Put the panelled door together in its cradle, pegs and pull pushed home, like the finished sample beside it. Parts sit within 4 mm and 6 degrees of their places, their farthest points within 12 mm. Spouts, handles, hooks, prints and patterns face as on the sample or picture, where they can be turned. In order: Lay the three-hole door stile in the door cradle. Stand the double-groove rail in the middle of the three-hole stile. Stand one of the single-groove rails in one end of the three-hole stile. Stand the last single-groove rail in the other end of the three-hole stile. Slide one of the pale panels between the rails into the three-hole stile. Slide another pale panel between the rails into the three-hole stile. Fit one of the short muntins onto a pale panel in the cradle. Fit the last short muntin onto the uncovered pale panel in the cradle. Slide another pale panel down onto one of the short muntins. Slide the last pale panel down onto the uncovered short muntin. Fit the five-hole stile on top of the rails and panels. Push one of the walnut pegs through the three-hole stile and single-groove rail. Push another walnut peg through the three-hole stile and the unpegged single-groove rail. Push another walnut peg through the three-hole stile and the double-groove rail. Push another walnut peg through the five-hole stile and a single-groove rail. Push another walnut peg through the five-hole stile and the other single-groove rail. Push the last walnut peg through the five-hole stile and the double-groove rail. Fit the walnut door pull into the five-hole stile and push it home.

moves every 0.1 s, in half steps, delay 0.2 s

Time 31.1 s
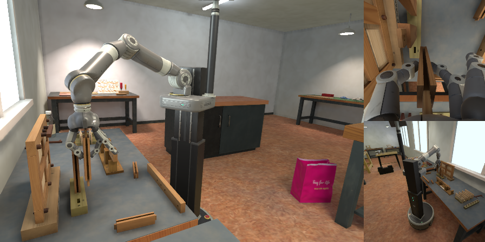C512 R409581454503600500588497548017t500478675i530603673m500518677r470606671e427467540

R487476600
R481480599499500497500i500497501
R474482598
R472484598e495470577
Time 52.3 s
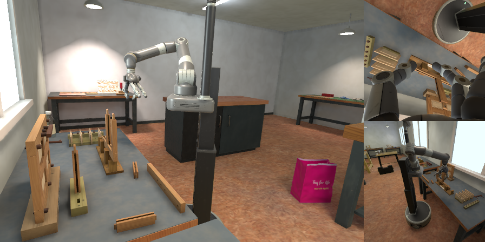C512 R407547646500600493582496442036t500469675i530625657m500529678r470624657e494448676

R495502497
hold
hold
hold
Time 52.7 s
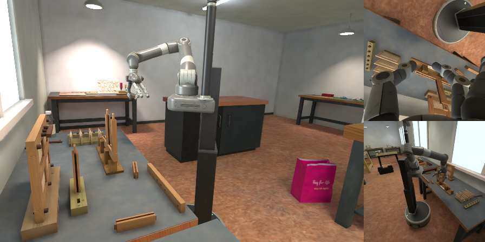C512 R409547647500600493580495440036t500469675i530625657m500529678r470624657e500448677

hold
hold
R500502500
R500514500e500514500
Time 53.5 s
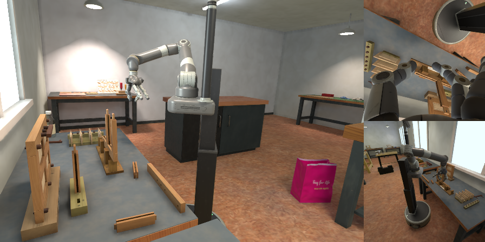C512 R409552647500600493580495441036t500469675i530625657m500529678r470624657e499452677

R500542500e500542500
R500540500e500542500
R500540500e500540500
R500538500e500538500
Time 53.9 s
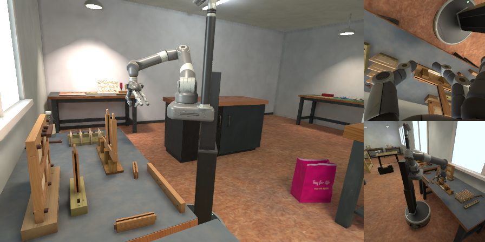C512 R409562647500600493580495441036t500469675i530625657m500529678r470624657e499461677

R500536500e500538500
R500530500e503536499
R500516500e505526496
hold
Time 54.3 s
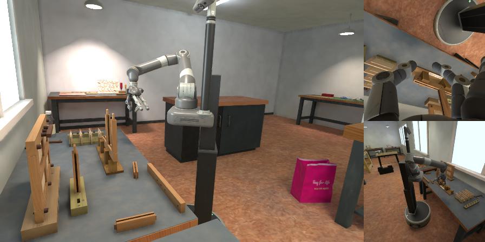C512 R409571647500600493580495441036t500469675i530625657m500529678r470624657e499470677

hold
hold
hold
R500502496t500499501m500501500
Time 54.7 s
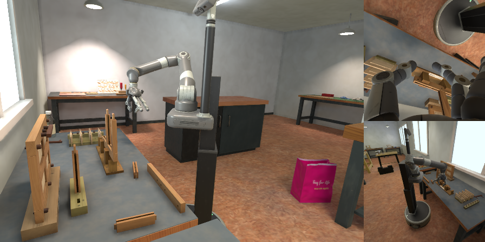C512 R409572647500600493580496441036t500469675i530625657m500529678r470624657e500474677

R503496474500496500500t500490501m500509500
R505490448500492500500t500482500m500518500
R507486424500488500500t500481500m500519500
R508482406502484501500e475486484
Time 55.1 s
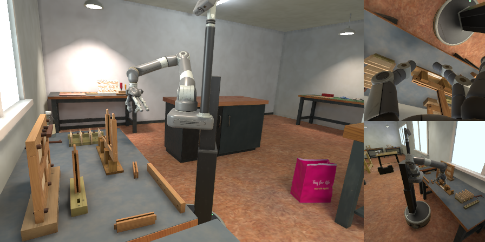C512 R409571643501600493582495442045t500465676i530625657m500533678r470624657e499473676

R508480397502482501500t500492500e467486482
R510482394500484500500e460486481
R510482394498484499500e458486477
R509480396498482499500e453488474
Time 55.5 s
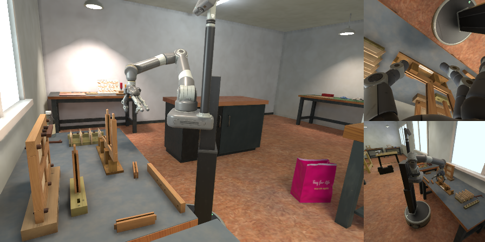C512 R411567622501600494588497452076t500449676i530625657m500549678r470624657e494469673

R510480394500482500500e449490472
R509482396500484500500
R509482396498484499500
R507482395498482499500
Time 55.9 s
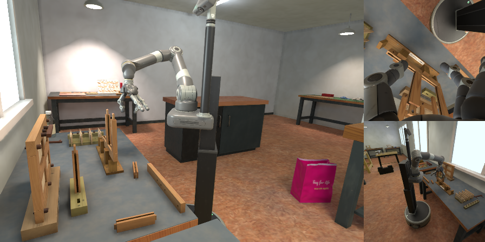C512 R413563599502600495593497464078t500449676i530625657m500549678r470624657e483466666

R504482395500482500500
R503480394500484500500
R501482394500482500500
R498484394498482499500e436500438
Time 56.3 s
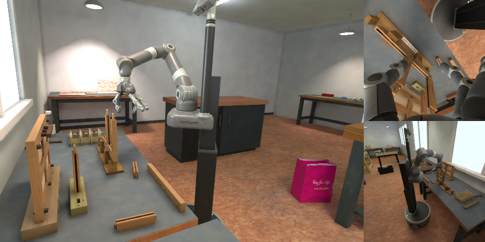C512 R415559575503600497597496477078t500448676i530625657m500549678r470624657e470463656

R496484393498482499500e437504436
R494486394499482502500e442504427
R492490393499482502500e444506422
R492492393500482500500e446510419
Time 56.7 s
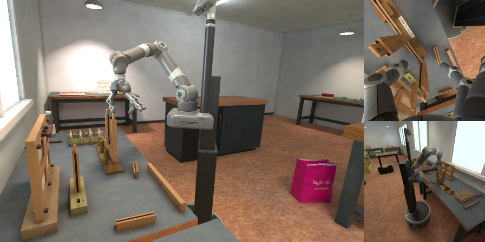C512 R414555551504600497599496491078t500448676i530625657m500549678r470624657e456461640

R489496394500482500500e448514415
R489502394499482502500e451520414
R488506393499480502500e455526412
R485508394499478502500e459530407
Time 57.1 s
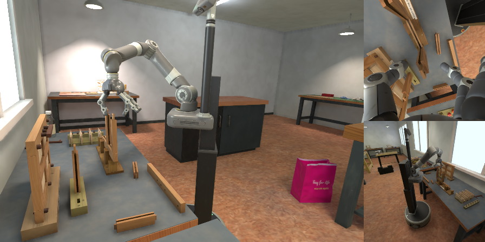C512 R412554527505600499600496505078t500448676i530625657m500549678r470624657e444464621

R484510396499478502500e463534405
R481514396499480502500e468538403
R477516396499480502500e477542401
R474518397499478502500e485546398
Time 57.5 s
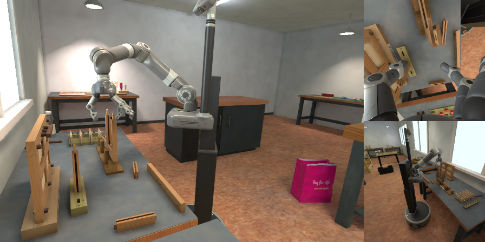C512 R409556503505600500598495521078t500448676i530625657m500549678r470624657e434470599

R469520399499478502500e490550397
R465522401499480502500e497554396
R463526409499480502500e505558398
R465530422499482502500e509560407
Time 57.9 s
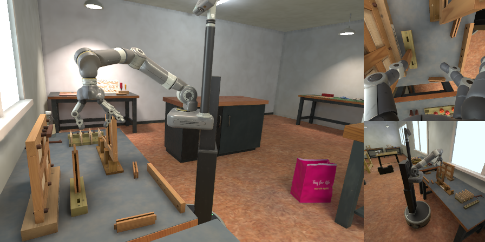C512 R402560480505600502593495537078t500448676i530625657m500549678r470624657e430481576

R474534447499488502500
R483532473499494502500
R491518491
R496506498
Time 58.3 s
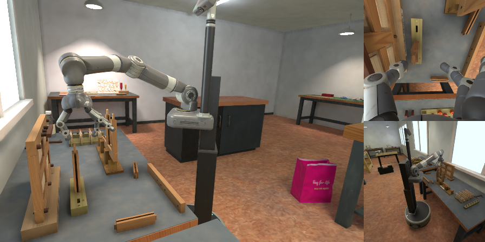C512 R396567465505600503588494547078t500448676i530625657m500549678r470624657e432494555

hold
hold
hold
hold
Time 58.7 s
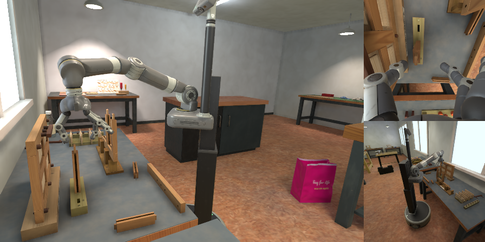C512 R396569464504600502588495548078t500448676i530625657m500549678r470624657e432496553

R501498503
hold
R499498502
hold
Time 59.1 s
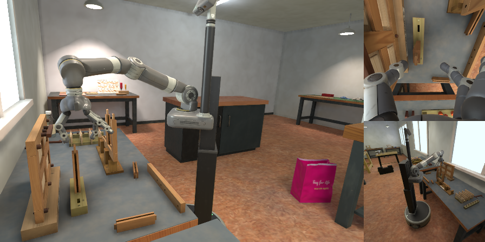C512 R396569464504600502588495547078t500448676i530625657m500549678r470624657e432496553

R500500500500498500500
hold
R500510500t500502500m500497500
R497530496t500509499i500496504m500486498r500498502
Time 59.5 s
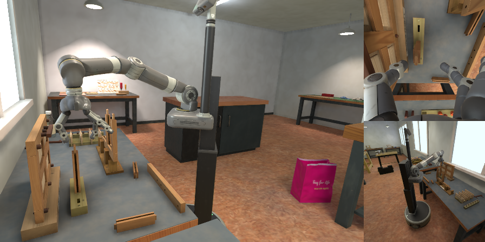C512 R395569464504600502588495548078t500448676i530625657m500549678r470624657e432496553

R496546495t500505500i500501500m500495500r500500499
R494550494t500505500m500497500
R496548495t500505500i500501499m500499501r500501499
R493544496i500499500m500492499r500502498
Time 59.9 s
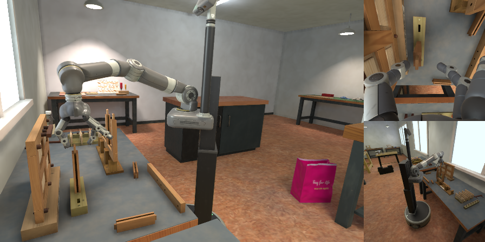C512 R395576464504600503587495548064t500454676i530624657m500541678r470623659e431498553

R493544496t500503500i500501499m500497500r500504496
R493544496499500502500t500505500m500496500
R495544497t500505500m500496500e491528500
R495542497t500505500m500496500
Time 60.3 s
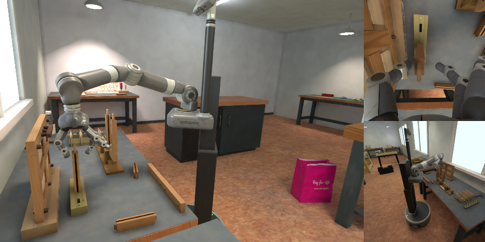C512 R393586462504600502587495548057t500458676i530621660m500538678r470620661e430504551

R492544498t500505500m500495500
R493544496t500505500m500496500
R495542497t500505500m500496500
R495538497t500505500m500496500
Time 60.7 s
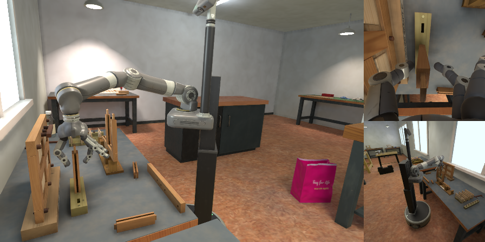C512 R392596462504600502587496548047t500463676i530623659m500533678r470620661e429510550

R496528498t500505500m500496500
Rt500505500m500496500
Rt500505500m500496500
Rt500505500m500496500
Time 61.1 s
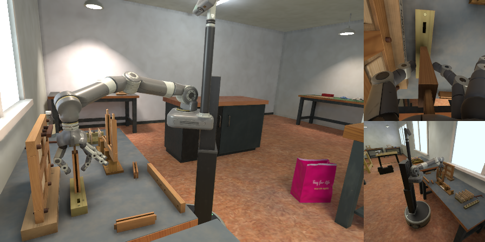C512 R391604461504600502587496548037t500468676i530623659m500528678r470620661e429515548

Rt500505500m500496500
Rt500505500m500496500
Rt500505500m500496500
Rt500505500m500496500
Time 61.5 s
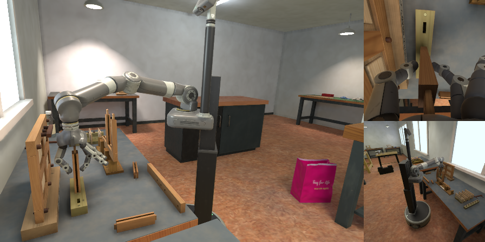C512 R391604461504600502587496548027t500474676i530623659m500524678r470620661e428515548

Rt500505500m500496500
Rt500503499m500496499
Rt500510496i500499501m500484494r500502498
Rt500517493i500495504m500473488r500498502
R500492500t500519491i500492507m500470485r500495504
R502478501t500520492i500491507m500469486r500493505
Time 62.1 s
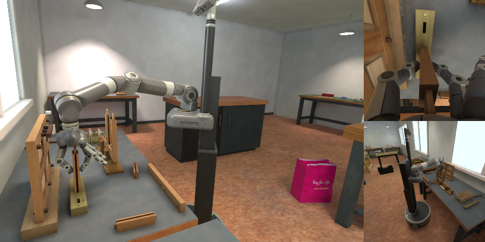C512 R391604461504600502587496548018t500479676i530622660m500520678r470619662e428515548

R502460501i500492506m500470486r500493505
R499448502i500492506r500493505
R502450508500502500500i500493504r500493505
R508462518500506500500e490474527
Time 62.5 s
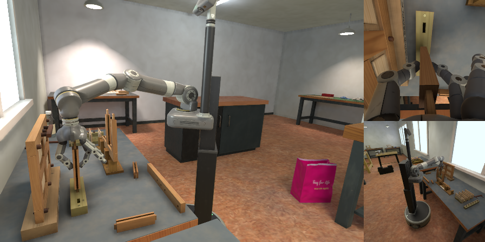C512 R391598461503600502588496548017t500479675i530612667m500519677r470611668e429512548

R511476538500514500500i500498501r500498501
R507488558500524500500i500495503r500501499
R498490572498532499500i500493504
R480484578498536499500i500495503r500499501
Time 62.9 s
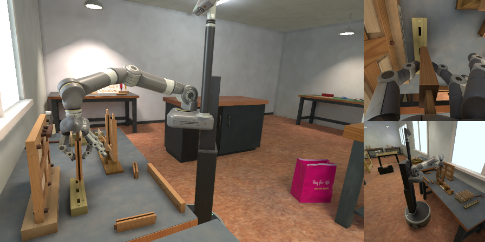C512 R393591467503600502591497541017t500479675i530606671m500519677r470605672e427506555

R468476580499536497500i500497501r500496502
R459472580501536498500i500498501r500497502e487476570
R457472579500538500500r500500499e490480569
R457478579500538500500i500497501r500499500
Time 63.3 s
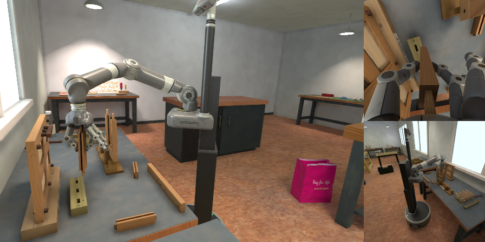C512 R388587484503600500599497515017t500480675i530600674m500520677r470604673e422497572

R459480580500538500500
R461484581498538499500r500495503
R461486581500536500500i500498501r500495503
R461486581500536500500e503486558
